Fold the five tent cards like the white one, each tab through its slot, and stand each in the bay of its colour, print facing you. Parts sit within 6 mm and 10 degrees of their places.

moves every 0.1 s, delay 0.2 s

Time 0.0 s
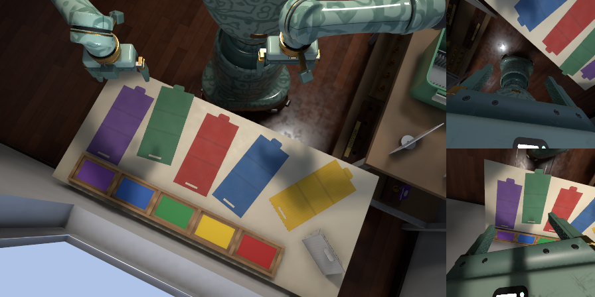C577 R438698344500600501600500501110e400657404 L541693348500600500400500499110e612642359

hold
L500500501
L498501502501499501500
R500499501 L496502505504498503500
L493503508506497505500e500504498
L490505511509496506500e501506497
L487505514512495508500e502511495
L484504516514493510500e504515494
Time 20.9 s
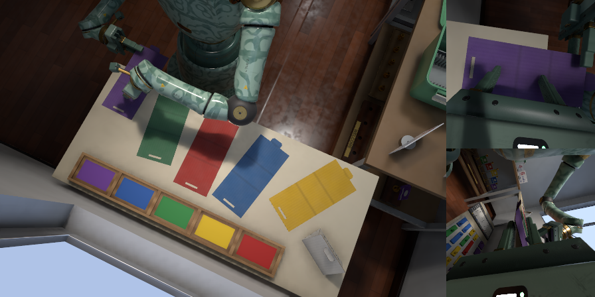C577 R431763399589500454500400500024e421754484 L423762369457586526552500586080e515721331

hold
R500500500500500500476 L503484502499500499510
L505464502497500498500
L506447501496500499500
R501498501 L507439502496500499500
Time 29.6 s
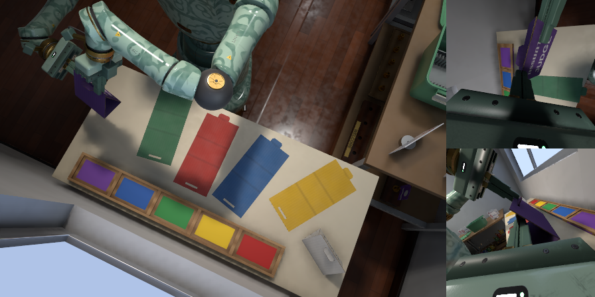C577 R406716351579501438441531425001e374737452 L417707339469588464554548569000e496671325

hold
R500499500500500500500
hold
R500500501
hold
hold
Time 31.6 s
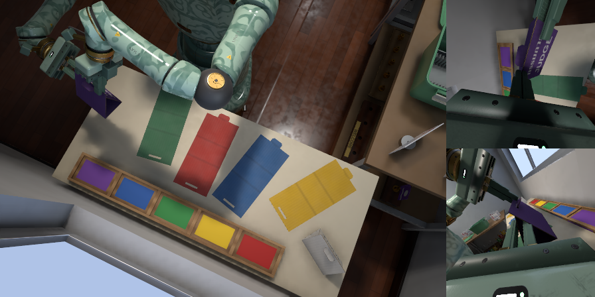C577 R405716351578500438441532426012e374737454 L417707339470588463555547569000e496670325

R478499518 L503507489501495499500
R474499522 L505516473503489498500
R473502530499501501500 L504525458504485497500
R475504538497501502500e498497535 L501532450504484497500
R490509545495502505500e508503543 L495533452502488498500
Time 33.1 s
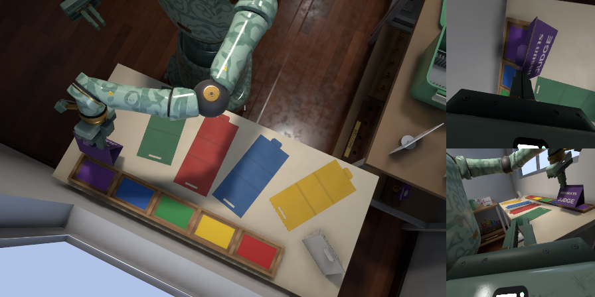C577 R407730406568500426426496432012e403738509 L414729306484591463537541583000e494686325

hold
R501500501
hold
hold
hold
L500499501
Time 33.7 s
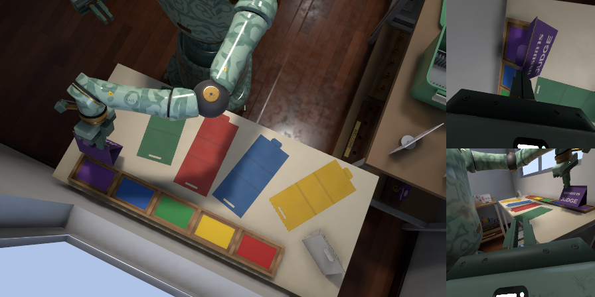C577 R410732411566500425425492434012e411736514 L413729306484591463537541583000e494686325

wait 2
L499500492
L496501483
L494503477500499501500
L493504473
L491507471
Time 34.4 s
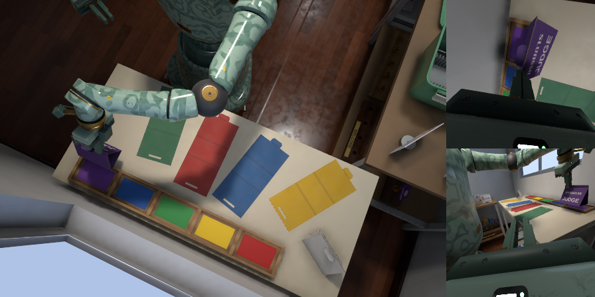C577 R410732411566500425425492434012e411736514 L412730300484591463537541584000e493686326

L489510472
L491512481
R500499500499500500500 L496512490
L499509496
L500506499
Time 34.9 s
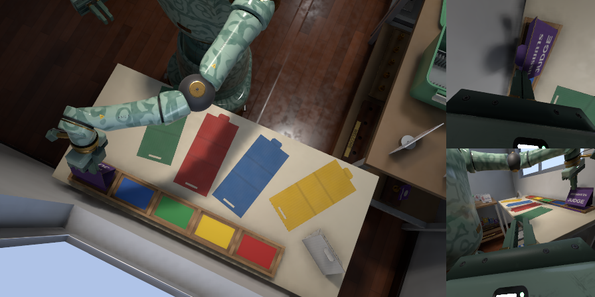C577 R410732411566500425425491434012e411737514 L407735288483591463536541584000e485689330

L500503500
L500501500
hold
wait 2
L500501500
L501502500
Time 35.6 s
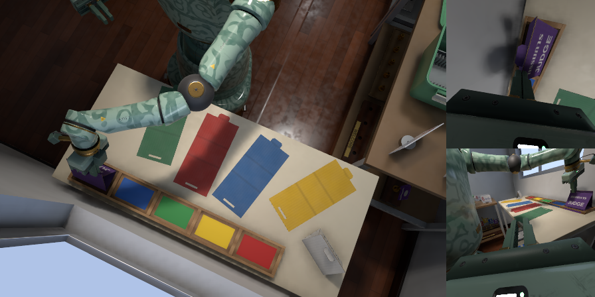C577 R410732411566500425425491434012e411737514 L407737288483591462536541583000e485690331

L500503500
L500503500
L500502500
L500501499
L500502499
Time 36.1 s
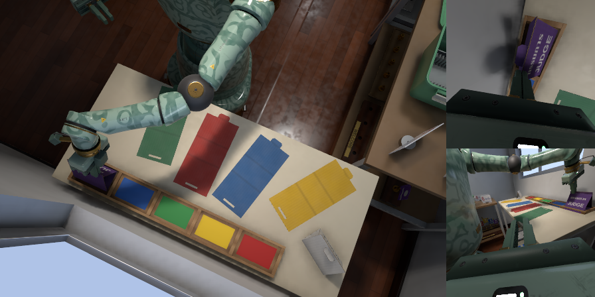C577 R410732411566500425425491434012e411737514 L407739287483591462536541584000e485690331

L499502499
L500499500
L501499501
hold
hold
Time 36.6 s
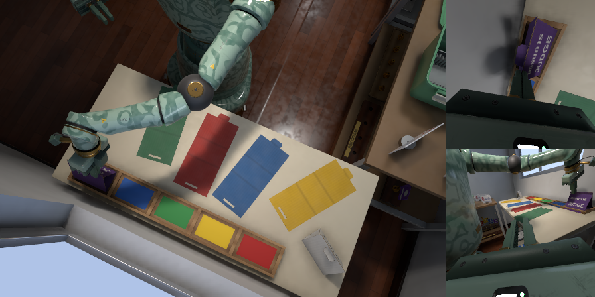C577 R410732411566500425425491434012e411737514 L407739287483591462536542583000e485691331

hold
hold
L500499500500500500516
hold
hold
hold
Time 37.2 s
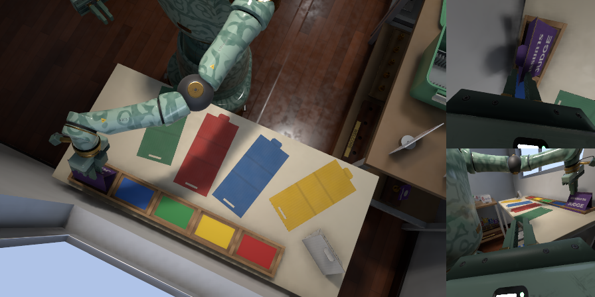C577 R410732411566500425425491434012e411737514 L407739287483591462536541583016e485691331

hold
L500499501
L501498502
L501496502
L502493502
L502488504
L503484509
L504478517501500500500
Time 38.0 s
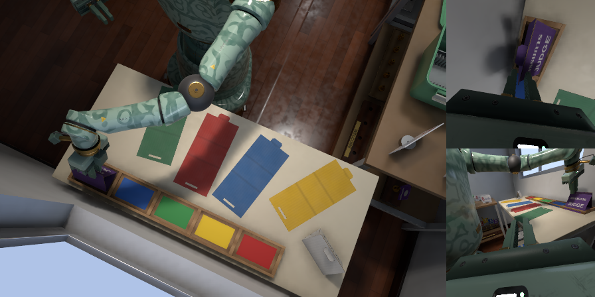C577 R410732411566500425425491434012e411737514 L407737288483591462536542583016e486689330

L504476528504499501500
L503485544509498502500
L500497558513498502500
L499503563515498502500
L498505563516498502500
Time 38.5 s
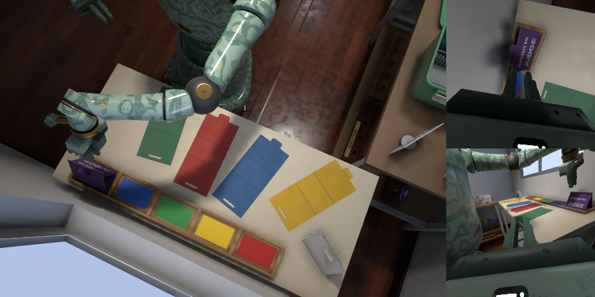C577 R410732411566500425425491434012e411737514 L409728304481594470534535587016e491687327

L498507564516497503500
L498507563515497503500
L498506556514498502500
L498505547512499502500
L499504536510499502500
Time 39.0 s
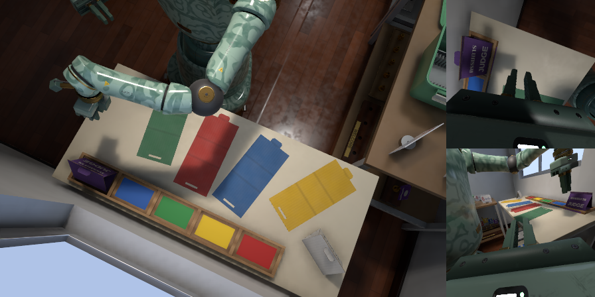C577 R410732411566500425425491434012e411737514 L408730334478597493529514595016e491689328

L500502524506499501500
L500501512503500500500
hold
hold
hold
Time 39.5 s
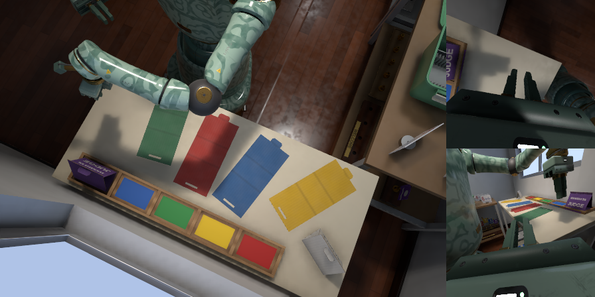C577 R410732411566500425425491434012e411737514 L408732351476597506527501596016e489692329

hold
B500502501
B499510507
B498524517
B497538526
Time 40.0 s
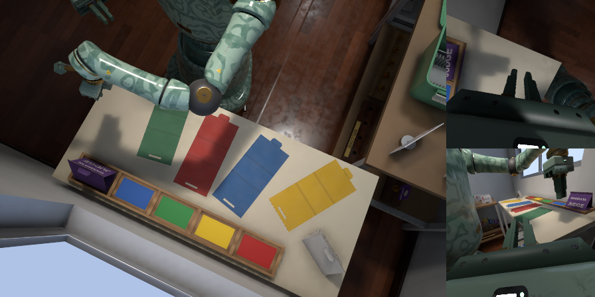C577 R411732410567499426426491433012e412737512 L409732350476597506527501596016e492692328

B495547531
B495549533
B495547532
B496540527
B497528519
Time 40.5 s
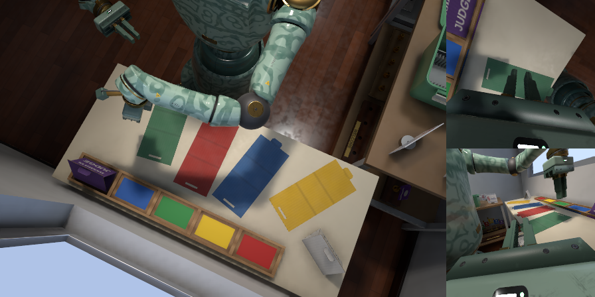C577 R439732390575500434434491425012e427737492 L444732331475597503516501599016e528692318

B499514510
hold
hold
hold
hold
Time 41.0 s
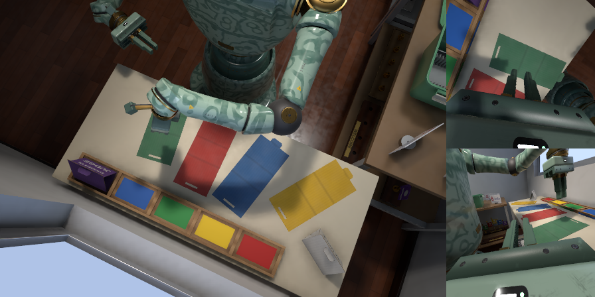C577 R448732385577499436437491423012e433737487 L454732325475597503512500599016e539692316

hold
hold
R503501503499500500512 L499510500500500503540
R507503505499500501500 L497522500501500507540
R510505506499499501500 L495531501502500511540
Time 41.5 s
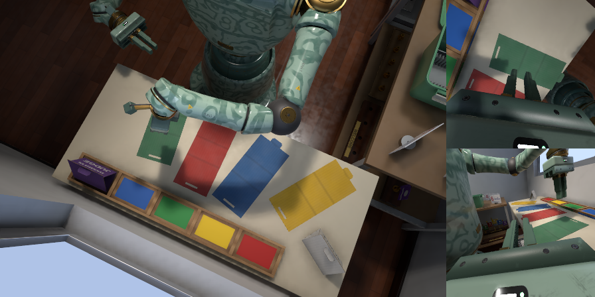C577 R448732385577499436437491423012e433737487 L454733325474597502512501599017e539692316

R511506508499499501500 L494537501502501512523
R512507509498499502500 L495541500502501512500
R512507509498499502500 L496540501501500512500
R512507508498499502500 L497534501501500508500
R512507508498499502500e514499504 L498526501500500504500
